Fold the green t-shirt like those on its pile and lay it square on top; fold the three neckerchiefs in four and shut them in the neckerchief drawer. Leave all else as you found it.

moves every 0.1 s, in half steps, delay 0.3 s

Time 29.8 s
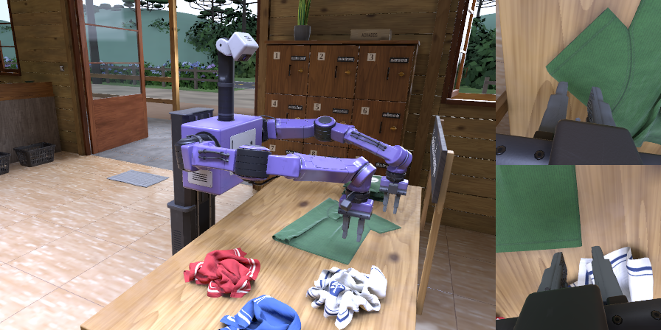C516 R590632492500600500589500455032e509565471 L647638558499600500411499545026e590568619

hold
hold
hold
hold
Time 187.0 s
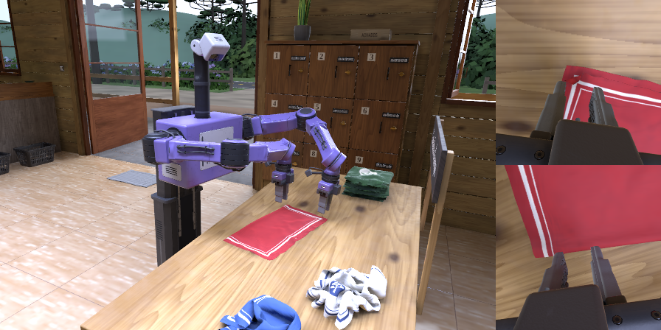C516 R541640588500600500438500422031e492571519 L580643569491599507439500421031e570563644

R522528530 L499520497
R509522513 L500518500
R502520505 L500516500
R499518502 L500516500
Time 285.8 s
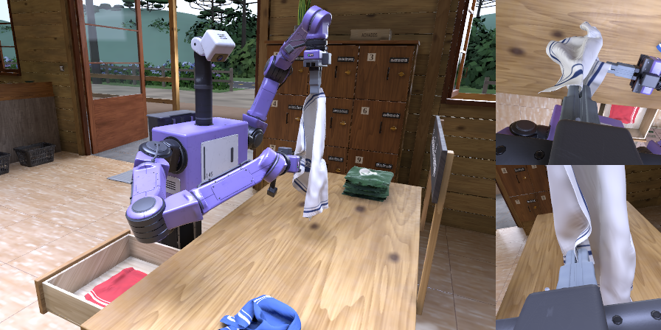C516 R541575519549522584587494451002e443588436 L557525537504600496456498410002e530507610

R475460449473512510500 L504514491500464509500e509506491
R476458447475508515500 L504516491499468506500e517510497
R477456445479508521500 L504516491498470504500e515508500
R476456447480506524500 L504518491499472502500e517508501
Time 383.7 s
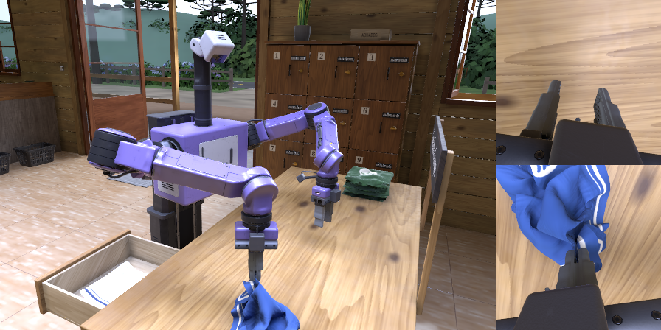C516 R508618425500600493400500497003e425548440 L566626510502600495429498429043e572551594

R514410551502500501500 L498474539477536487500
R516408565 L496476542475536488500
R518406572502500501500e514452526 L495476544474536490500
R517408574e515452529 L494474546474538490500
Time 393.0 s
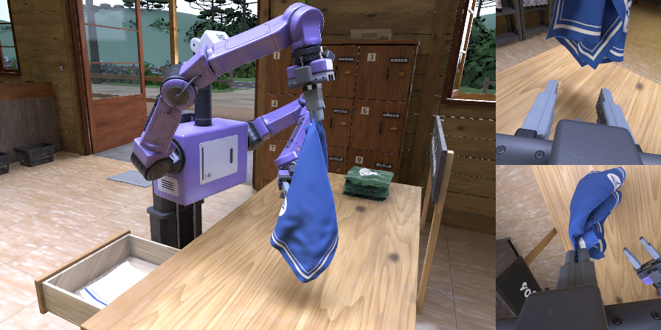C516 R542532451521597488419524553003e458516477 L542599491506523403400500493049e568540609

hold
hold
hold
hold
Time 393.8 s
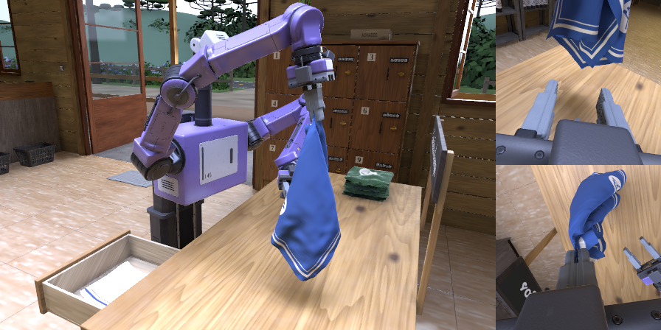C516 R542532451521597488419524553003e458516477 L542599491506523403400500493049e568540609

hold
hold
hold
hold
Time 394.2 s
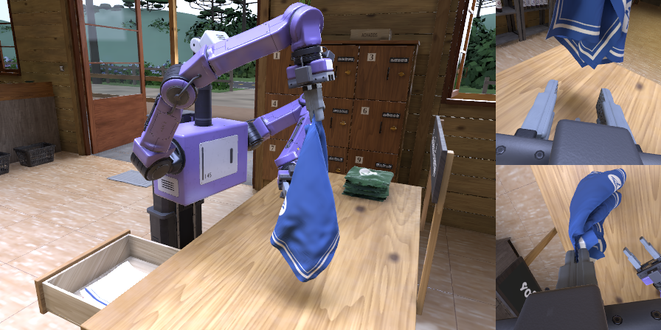C516 R542532451521597488419524553003e458516477 L542599491506523403400500493049e568540609

hold
hold
hold
hold
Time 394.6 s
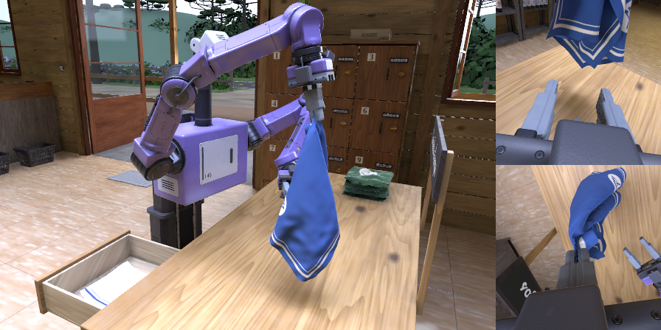C516 R542532451521597488419524553003e458516477 L542599491506523403400500493049e568540609

L512496483490512502500
L526492468482524505500
L540490457475532506500
L548494458474536504500
L545496465477532503500
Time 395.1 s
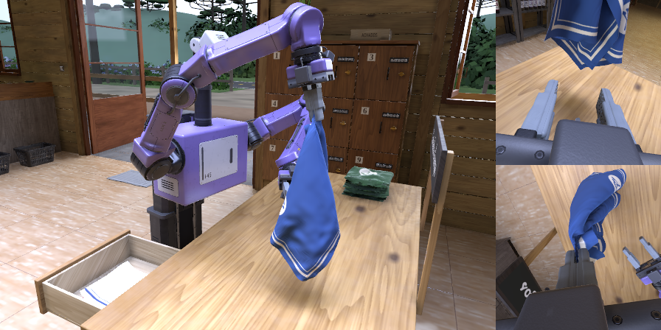C516 R542532451521597488419524553003e458516477 L542598489501519402400499499049e570545610

L543500474482524501500
L541500477487518500500
L539500476486516502500
L541500468483522503500
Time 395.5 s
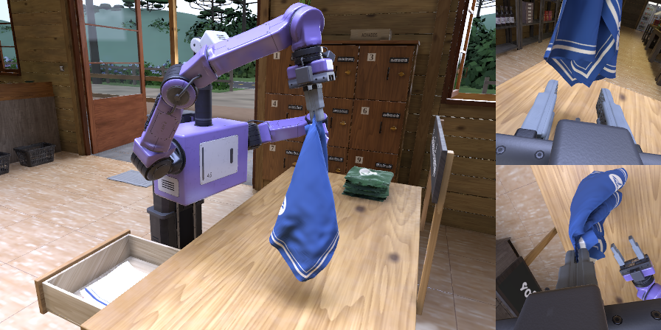C516 R542532451521597488419524553003e458516477 L548596483484507402401497516049e575562613

L541498464479530503500
L543496460477536503500
L538496465479536503500
L526498477486528502500
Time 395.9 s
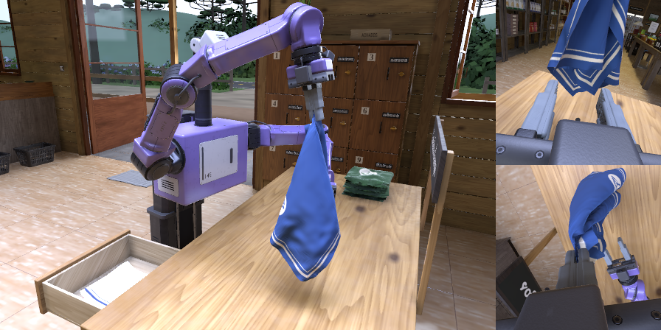C516 R542532452521597488419524553003e458516477 L556596477472496404404498528049e577572610

hold
L503500497
hold
hold
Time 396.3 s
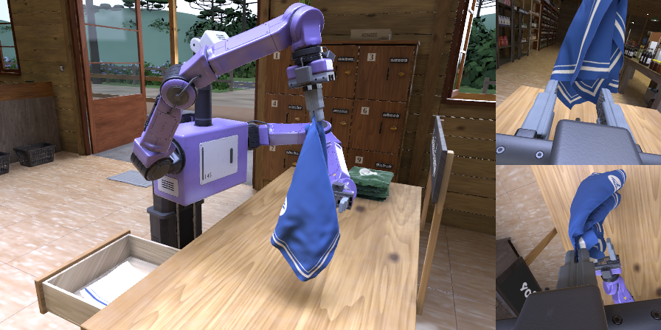C516 R542532451521597488419524553003e458516477 L561596473457487411410499543049e577569600

hold
hold
hold
hold
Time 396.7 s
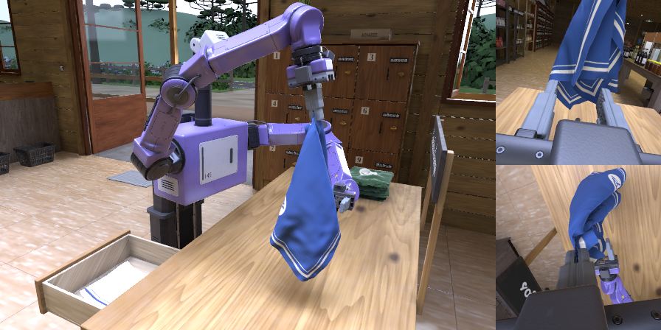C516 R542532451521597488419524553003e458516477 L561596473456486411410500544049e577569598

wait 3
L499500497
L494498484e500508491
L487498470
L482498459
L480498453500500500497
L480498451
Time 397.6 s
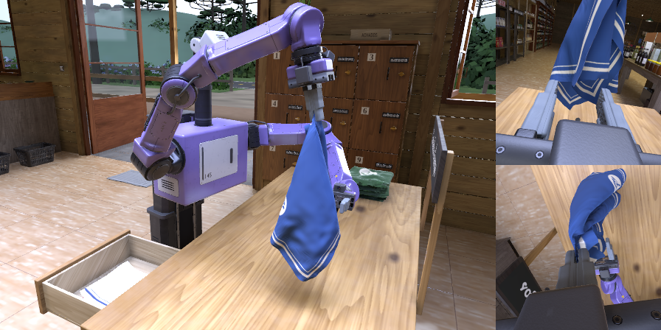C516 R542532451521597488419524553003e458516477 L560596471456486411410500544049e576570596

L481496454
L486498467
hold
hold
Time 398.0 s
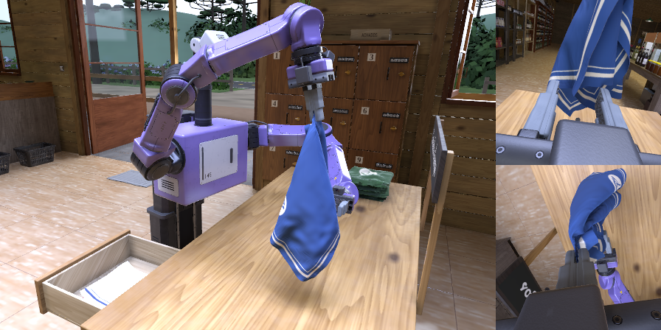C516 R542532451521597488419524553003e458516477 L558595465456486411411500545046e576571591

hold
hold
L500500500500500500460
L500500500500500500460
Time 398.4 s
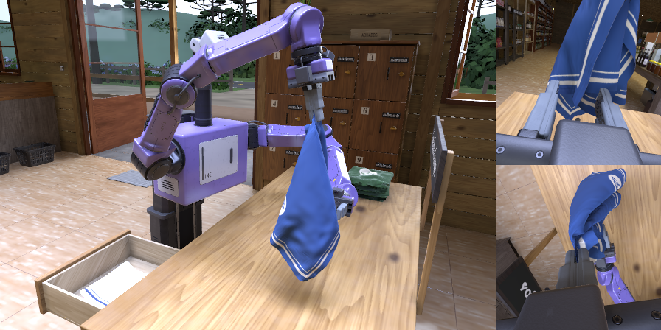C516 R542532451521597488419524553003e458516477 L556595461456486411410500544046e575571587

L500500500500500500460
L500498500500500500484
hold
hold
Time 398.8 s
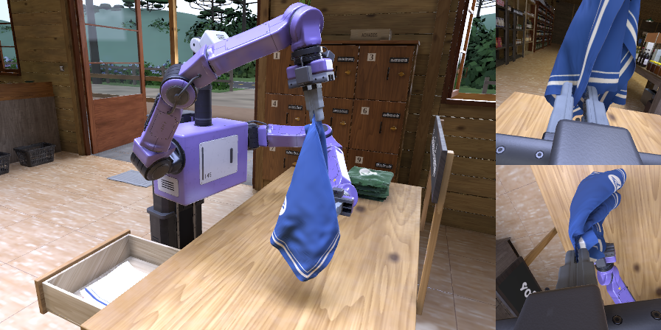C516 R542532451521597488419524553003e458516477 L556595461456486411410500544002e575571587

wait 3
L501498503501498498500
R495504502500498500500 L501490516507488499500
R489508504501494503500 L503480532514478498500
R487510505500492504500 L503472546521472497500e510486588
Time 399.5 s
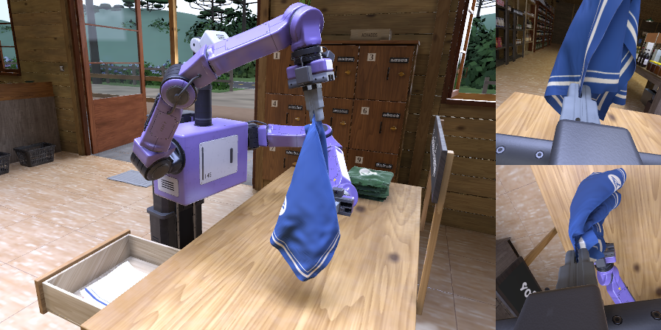C516 R542532451521597488419524553003e458516477 L556595461456486411410500544002e575571587

R486510507500490504500 L503470552524470496500e507490596
R489510506500492504500 L504474548524474496500e504506583
R489510504500492504500 L498478539521478498500
R492508503 L495482531516482499500
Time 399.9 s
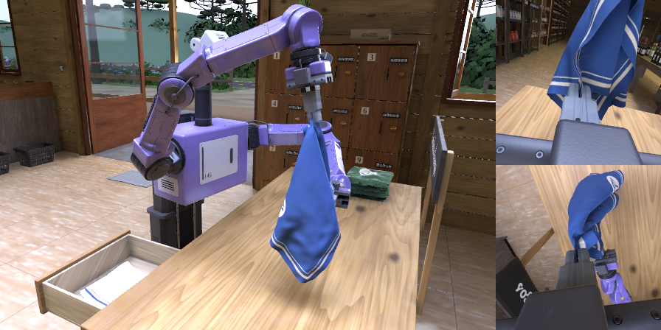C516 R541534452520597489417523551003e456516477 L557592465467494406406498534002e576569595

R490508502501494503500 L495482535519482498500e489636552
R489510504501492503500 L504480548522476495500
R487510505500490504500 L515474558525470494500
R486512507500490504500 L520466562523464493500
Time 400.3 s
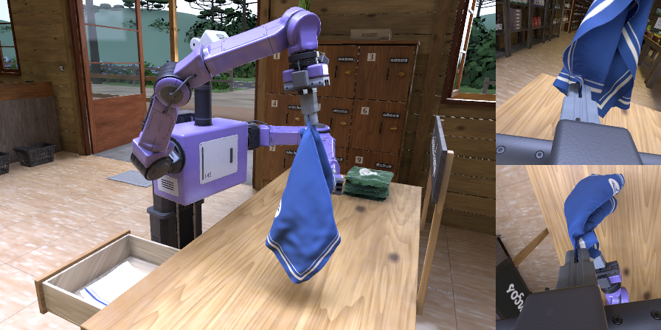C516 R539535452518598490414521547003e454515475 L556588472480506402402496520002e577579609

R484512506500490504500 L517464558525464494500
R485512504500490504500 L511466558524464496500
R485516509499486506500 L507460556527476495500
R484522517499480506500 L504450559527496495500
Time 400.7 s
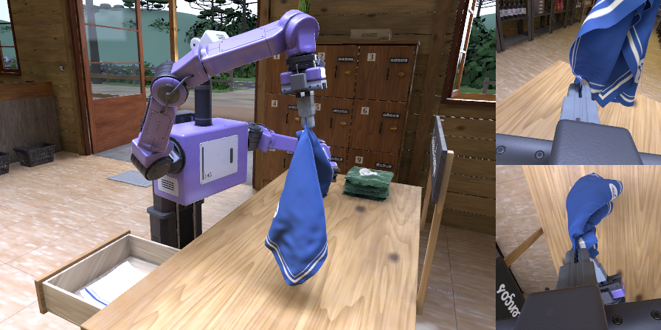C516 R537537453516598491412519543003e452515474 L558584482496520402400497503002e575589616

R481528522499474506500 L500440562529514494500e498436532
R479532526500472509500 L495434564530526496500
R479532528500470509500 L492432565532532497500
R480534528500470509500e481504480 L492430565532534497500
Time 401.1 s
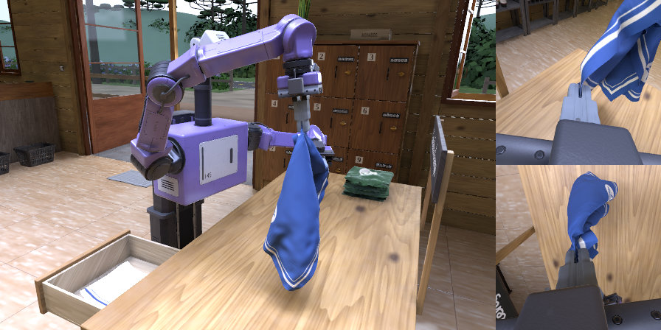C516 R535541455514599492407516534003e449515473 L559577491504534406400501496002e575581621

R480534528500468509500 L492430565532534497500
R479534528500468509500 L492428565530534496500
R479534528500470509500 L492428565530534496500e502458481
R479534528500470509500 L491428567530534496500e503458475
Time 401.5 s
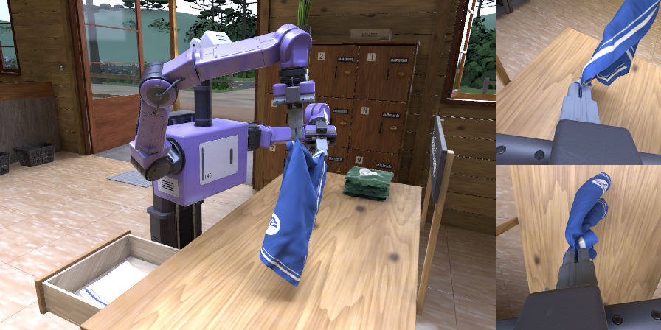C516 R531546460511599494402511517003e445515470 L558566502490551414401502513002e574573624

R483532532505470504500 L490428559528534495500
R491532540512468497500 L488432550528530493500
R498532547520468489500 L485434537527526490500
R501532551524468487500 L484436530526524488500
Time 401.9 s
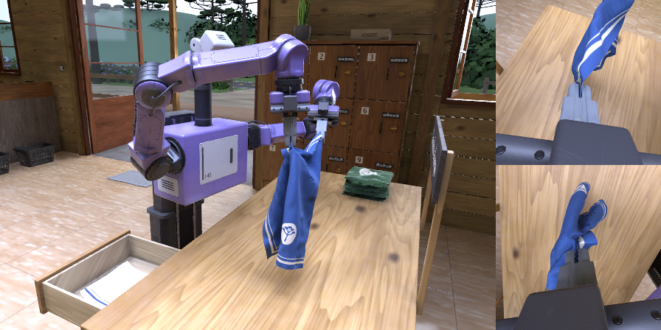C516 R528551464507600495400507502003e443516469 L558556511479563425404501528002e574568623

R503532552525468485500e483532455 L483438527526522486500
R504530554526468486500 L483436527524522487500
R504530554526468486500 L483438527524522487500
R504530554527470484500 L485438528524522487500
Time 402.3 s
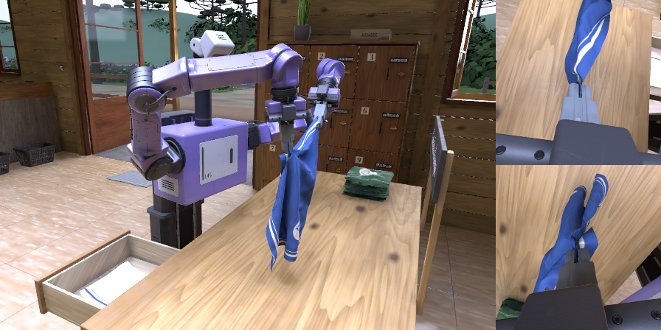C516 R528557472513599509402514484003e439519462 L555544518472576441410501544002e574556615

R502530554527470484500 L484438530524522487500e473428459
R502528554525470483500 L484438530524522487500e467426463
R502526554524468482500 L484436526521518488500e462428467
R506522553523470480500 L485436519518512489500e458428472
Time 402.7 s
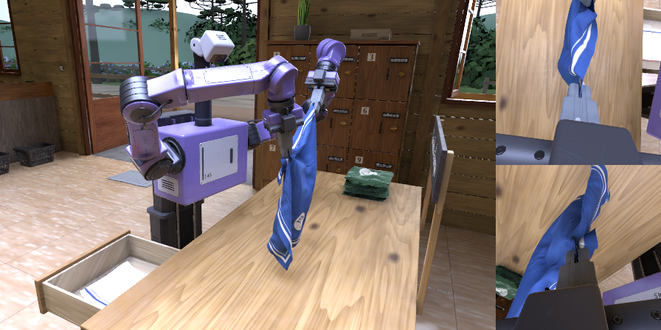C516 R529562481518595526408526470003e437525456 L553535523471585455416501555002e570545609

R510518555522472475500 L485438513513506491500e456432475
R510516555521472472500 L487438509510502492500
R508514545517478477500 L489448506508500493500
R505508528511486485500
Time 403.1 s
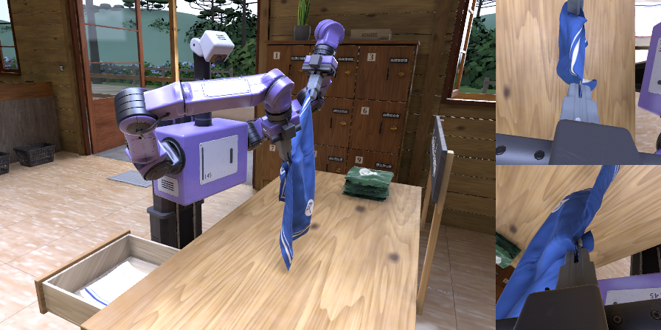C516 R530566490523588541418540459003e436531450 L550524526474591467421500562002e564534604

L497482503
hold
hold
hold
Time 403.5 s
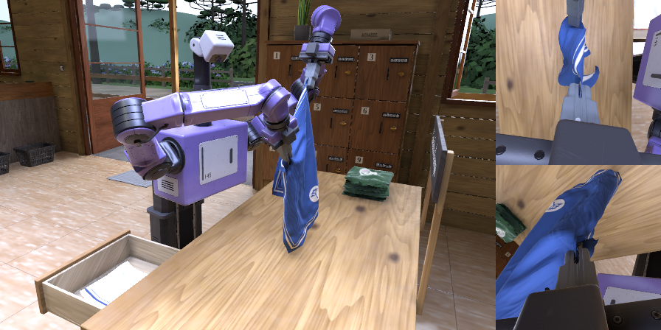C516 R531567496527582550427552455004e436535447 L549518527477593470421500562002e558527602

hold
R498502499500500500520
R500502500
hold
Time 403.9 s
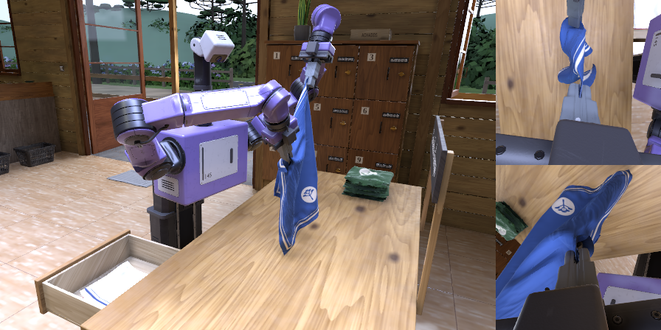C516 R531567496527582550427552455004e436535447 L549518527477593470421500561002e558527602

hold
R497492497498500499503
R491474485
R486458474500500500503
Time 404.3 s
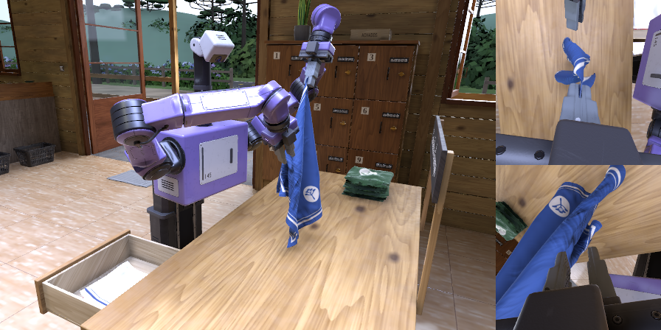C516 R531568496527582550427552455024e436535447 L549518527477593470421500561002e558527602

R482446467e487498500
R482456467500494496500
R485478471498484486500
R486504474496472476505
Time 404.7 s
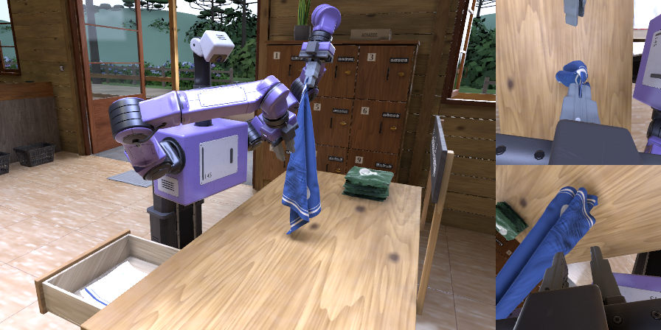C516 R530562493528582550427552455030e434534448 L549518527477593470421500562002e558527602

R487518476494466469500
R487524476495464467500
R486524478495464467500
R486524478494464466504
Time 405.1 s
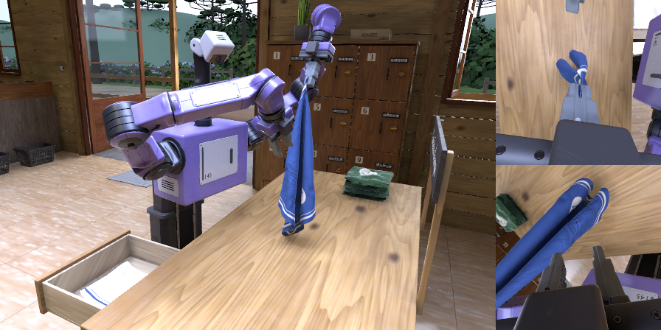C516 R527561488530580552439558446035e431538445 L549518527477593470421500562002e558527602

R486524478494464466500
R486526478494462466500
R486526478495462467500
R484526477494462466505
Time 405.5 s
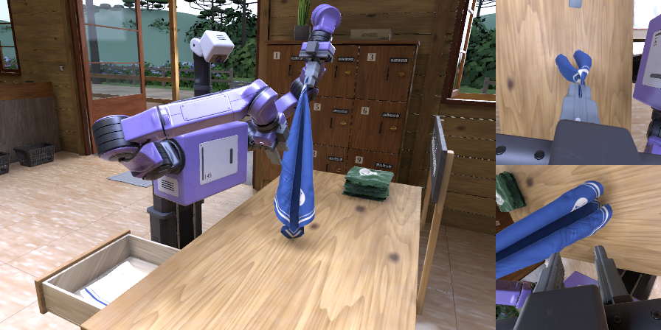C516 R525565485534576556463565434039e426545441 L549518527477593470421500562002e558527602

R484524477494464466500
R483524479494464466500
R485524480494464469500
R488526483494466466500
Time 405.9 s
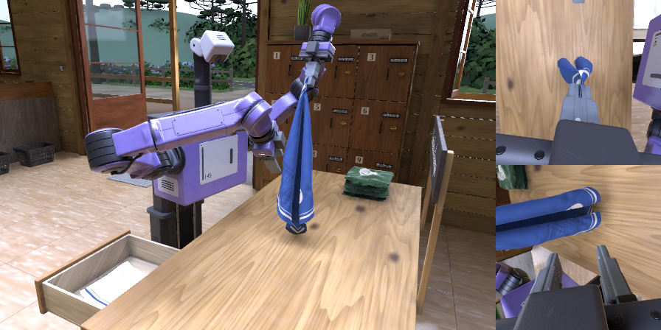C516 R523568481535572560487567427044e423550439 L549518527477593470421500562002e558527602

R493530490493472464500e480542491
R497534497492476461503
R499534502492480459500
R500534504492480459500
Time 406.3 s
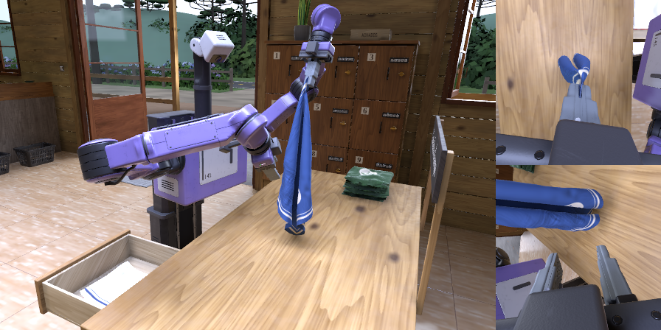C516 R520572478536567564514564425044e420556438 L549518527477593470421500562002e558527602

R500534504492482459500
R501534503492482459500
R501534503493482457500
R500536504491482456500
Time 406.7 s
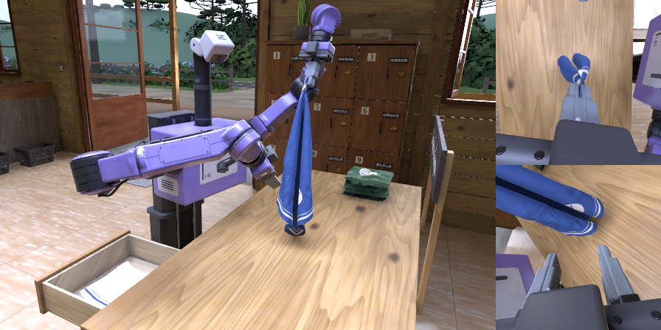C516 R520579478544561566539553425047e414564437 L549518527477593470421500562002e558526602

R498536504491482456500
R498534504491482458503
R498534504492482459500
R500534504492482459500
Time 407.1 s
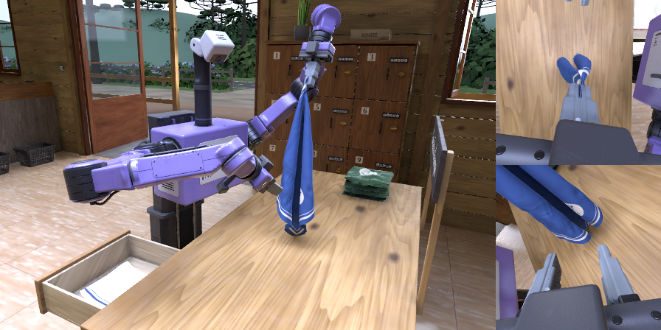C516 R520584479551552568558538428047e410569437 L549518527477593470421500562002e558527602

R500534504492482459500
R499534506491482456500
R497534505491482456500
R498528504493484464500
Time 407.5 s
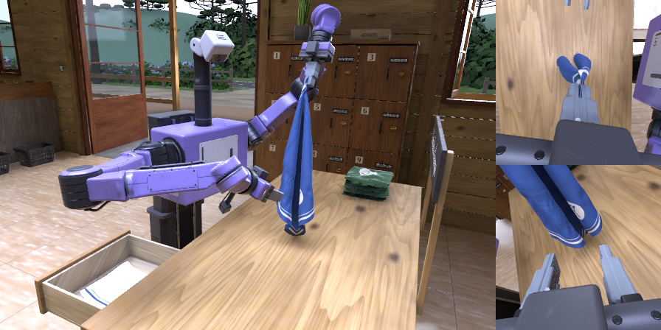C516 R520589480554545571570523432050e407571438 L549518527477593470421500562002e558527602

R499520502
hold
R499504502500498496500
R499500502
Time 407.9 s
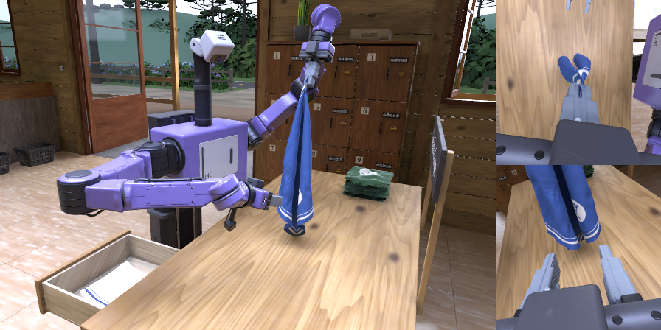C516 R520595480556535575580501440050e405575438 L549518527477593470421500562002e558526602

hold
hold
hold
hold
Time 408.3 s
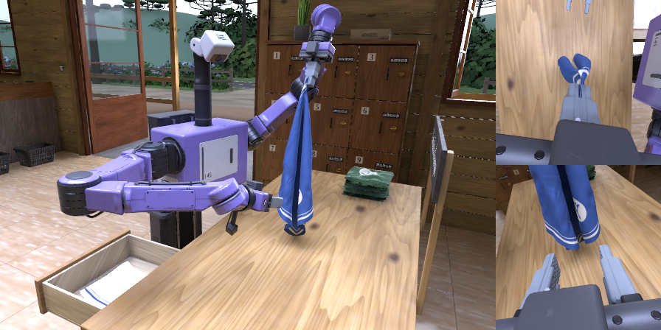C516 R520595481556534575580500440050e405576438 L549518527477593470421500562002e558526602

L500500500499508497500e496496505
L500500500496520494500
L500500500492534490500e492492507
L499500502489546486500e491492509
L499500502485558480500e492492507
L499500502484568477500e496496505
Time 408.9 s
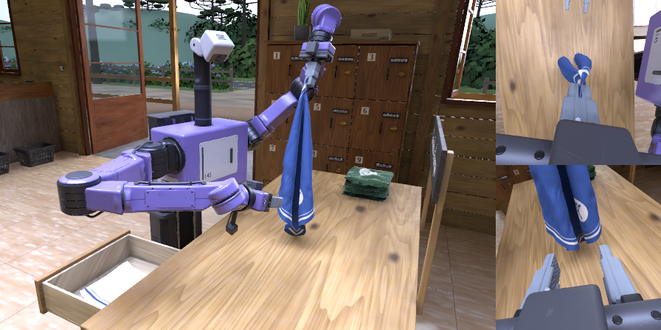C516 R520595480556534575580500440050e405575438 L549518527477593471427503568002e558526603

L500500500480574476500e499498502
L500500500480578476500
L500500500480580476500e500500500
L500500500481580474500e498498499
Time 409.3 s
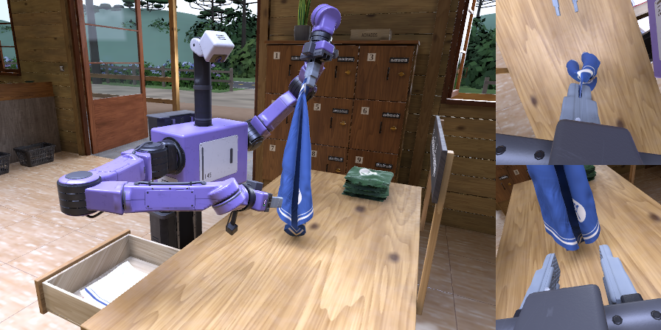C516 R520595481556534575580500440050e405576438 L549518527477593471451515586002e557525604

L500498500479580473500e497498501
L498498499479580473500e500500500
L500498500479582473500e500500500
L500500500481582474500e500500500
